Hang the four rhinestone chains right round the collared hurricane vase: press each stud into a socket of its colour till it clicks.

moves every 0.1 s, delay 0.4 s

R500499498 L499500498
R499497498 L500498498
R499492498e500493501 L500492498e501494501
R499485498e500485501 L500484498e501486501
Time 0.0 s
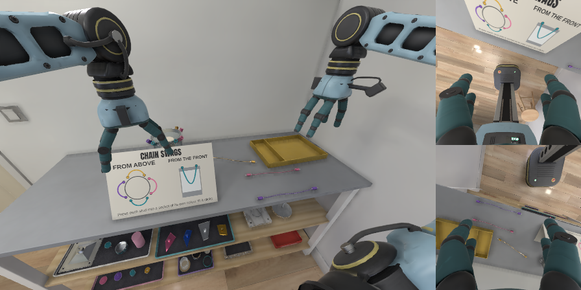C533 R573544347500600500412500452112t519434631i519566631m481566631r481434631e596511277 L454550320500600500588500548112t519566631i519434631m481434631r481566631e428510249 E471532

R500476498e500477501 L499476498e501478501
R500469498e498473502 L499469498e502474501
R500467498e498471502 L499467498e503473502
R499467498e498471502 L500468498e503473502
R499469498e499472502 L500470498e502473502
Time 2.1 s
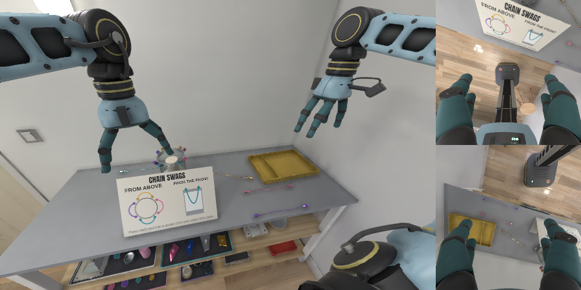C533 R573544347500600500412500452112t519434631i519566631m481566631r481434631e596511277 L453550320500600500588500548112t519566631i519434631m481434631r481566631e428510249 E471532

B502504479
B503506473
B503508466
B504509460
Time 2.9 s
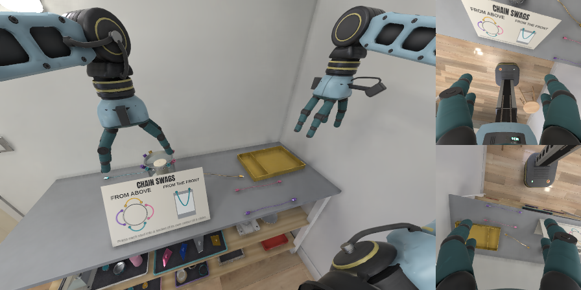C533 R573544347500600500412500452112t519434631i519566631m481566631r481434631e596511278 L453550320500600500588500548112t519566631i519434631m481434631r481566631e427510248 E471532

B507514434
B508514430
B508515426
B508516423
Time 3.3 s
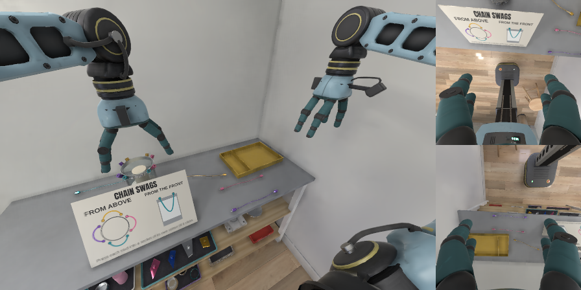C533 R573544347500600500412500452112t519434631i519566631m481566631r481434631e595511279 L454550320500600500588500548112t519566631i519434631m481434631r481566631e428510247 E471532

B508517420
B509517418
B509518417
B509518416
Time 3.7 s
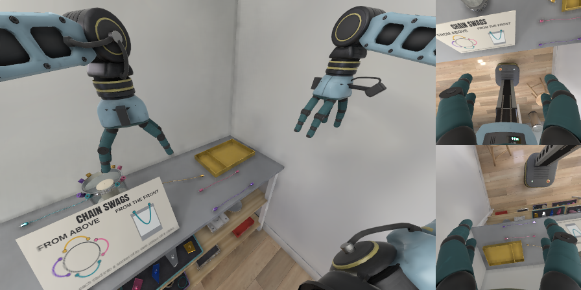C533 R573544347500600500412500452112t519434631i519566631m481566631r481434631e595511279 L453550320500600500588500548112t519566631i519434631m481434631r481566631e428510247 E471532

B509518415
B509518415
B509518415
B509517416
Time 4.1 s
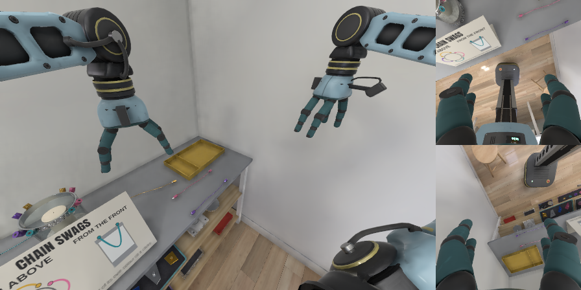C533 R573544347500600500412500452112t519434631i519566631m481566631r481434631e595511280 L453550320500600500588500548112t519566631i519434631m481434631r481566631e427510247 E471532

B509517418
B509517420
B508517423
B508516426
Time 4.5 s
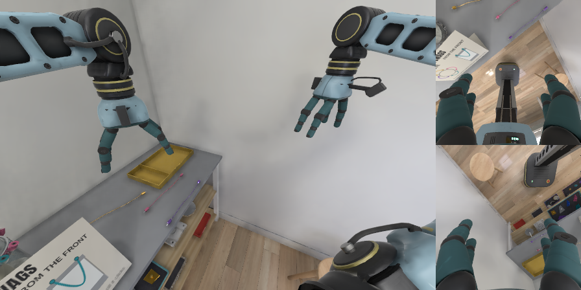C533 R573544347500600500412500452112t519434631i519566631m481566631r481434631e596511277 L454550320500600500588500548112t519566631i519434631m481434631r481566631e428510249 E471532

B507515429
B507514433
B506513438
B506512442
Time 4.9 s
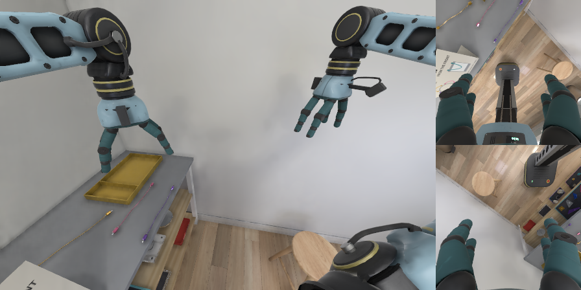C533 R573544347500600500412500452112t519434631i519566631m481566631r481434631e595511279 L453550320500600500588500548112t519566631i519434631m481434631r481566631e428510247 E471532

B505511447
B505510453
B504509459
B504508465
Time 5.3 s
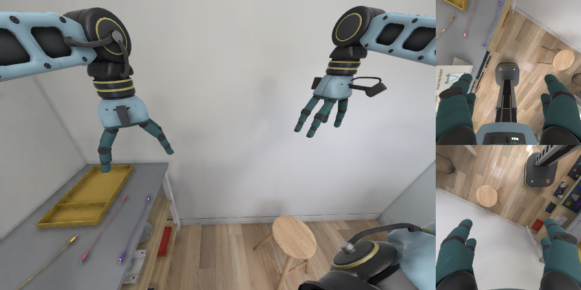C533 R573544347500600500412500452112t519434631i519566631m481566631r481434631e595511279 L454550320500600500588500548112t519566631i519434631m481434631r481566631e428510248 E471532

B503506471
B502504478
B501503485
B501502491
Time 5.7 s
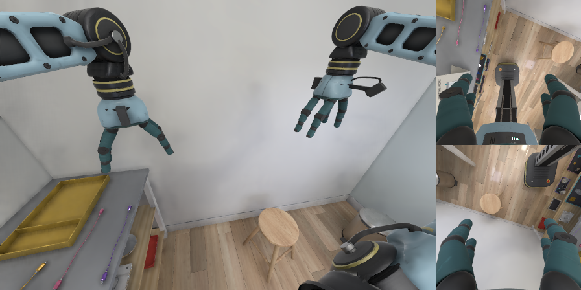C533 R573544347500600500412500452112t519434631i519566631m481566631r481434631e596511277 L454550320500600500588500548112t519566631i519434631m481434631r481566631e428510249 E471532

hold
hold
hold
hold
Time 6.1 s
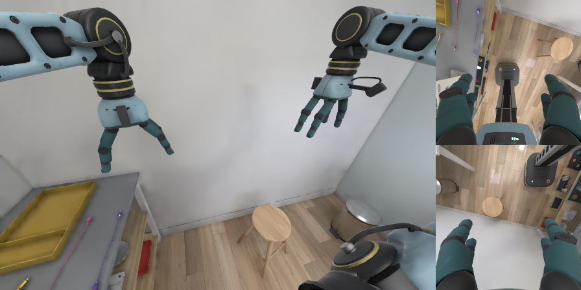C533 R573544347500600500412500452112t519434631i519566631m481566631r481434631e596511277 L454550320500600500588500548112t519566631i519434631m481434631r481566631e428510249 E471532

hold
E503500
E517502
E540505
E568508
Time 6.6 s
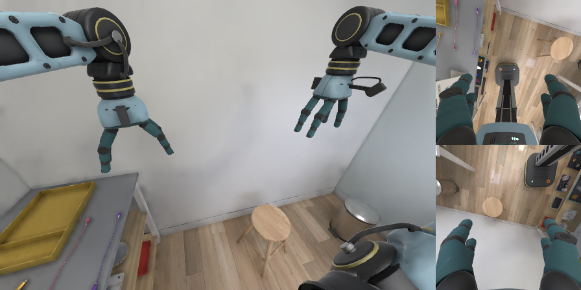C533 R573544347500600500412500452112t519434631i519566631m481566631r481434631e596511276 L454550320500600500588500548112t519566631i519434631m481434631r481566631e428510249 E471532

E595512
E620515
E641517
E657519
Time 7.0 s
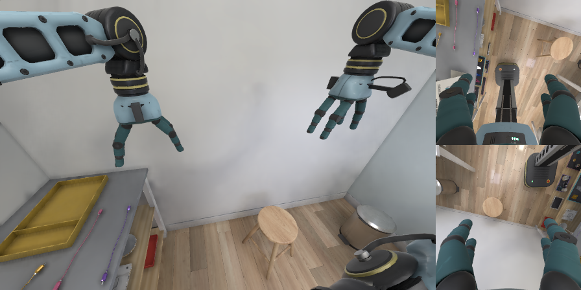C533 R580544342500600500410500457112t519434631i519566631m481566631r481434631e599511270 L459550322500600500591500542112t519566631i519434631m481434631r481566631e429510254 E475533

E667520
E671521
E669520
E661519
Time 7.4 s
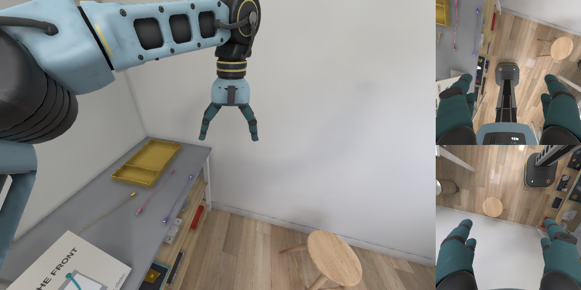C537 R628543283500600500401500512112t519434631i519566631m481566631r481434631e606509212 L515548330500600500599500488112t519566631i519434631m481434631r481566631e453509288 E507537

E646518
E627516
E602513
E574509
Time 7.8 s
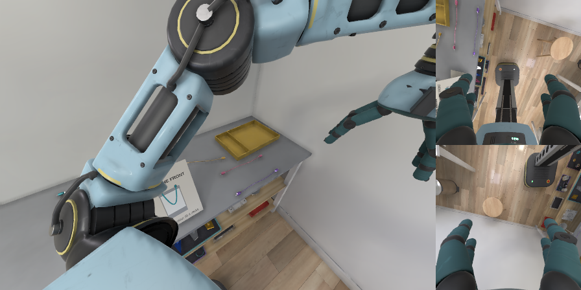C542 R632541183500600500434500575112t519434631i519566631m481566631r481434631e568507146 L580546294500600500566500425112t519566631i519434631m481434631r481566631e505507304 E549542

E544505
hold
hold
hold
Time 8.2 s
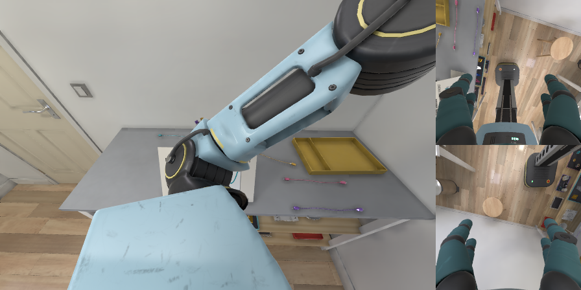C546 R589539123500600500482500598112t519434631i519566631m481566631r481434631e516506123 L602545245500600500518500402112t519566631i519434631m481434631r481566631e543506292 E580546

hold
hold
hold
L497503508498501500500t500495500i500505500m500505500r500495500
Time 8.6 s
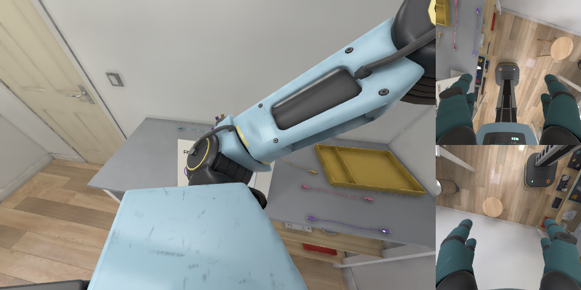C547 R577539114500600500493500600112t519434631i519566631m481566631r481434631e504506122 L603545234500600500507500400112t519566631i519434631m481434631r481566631e549505287 E586546

L495508516496502501500t500488500i500512500m500512500r500488500
L492517530493504503500t500488500i500512500m500512500r500488500
L488525544489505504500t500489500i500511500m500511500r500489500
L485532556486507505500t500489500i500511500m500511500r500489500
L483537564484508506500t500489500i500511500m500511500r500489500e487521581
L482540567482508506500t500489500i500511500m500511500r500489500e482529580
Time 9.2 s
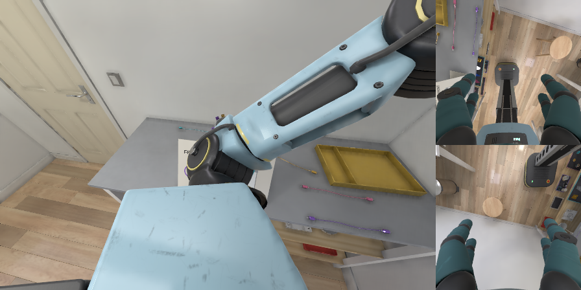C546 R577539114500600500493500600112t519434631i519566631m481566631r481434631e504506123 L602546236499600498505498400100t519558631i519442632m481442631r481559631e549505290 E586546

L481541568482508506500t500489500i500511500m500511500r500489500e478536576
L481541568482508505500t500489500i500511500m500511500r500489500e474541570
L481542568482508505500t500488500i500511500m500511500r500489500e471545562
L481542569481508505500t500488500i500512500m500512500r500488500e468547554
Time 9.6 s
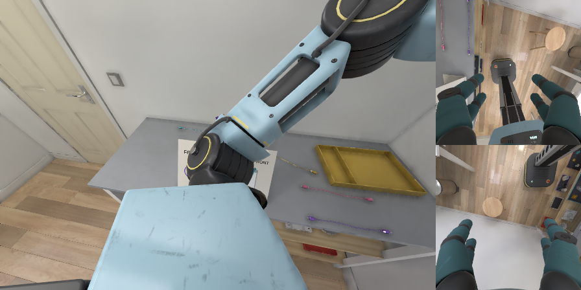C547 R577539114500600500493500600112t519434631i519566631m481566631r481434631e504506122 L598557253494598483498483401073t519544631i519454631m481454631r481546631e547508312 E586546

L481542569481508504500t500487500i500512500m500512500r500488500e467547546
L482542569481508504500t500494500i500513500m500513500r500487500
L482542569482508503500t500494499i500506499m500506499r500494499
L482542569483508502500i500506499m500506499r500494499
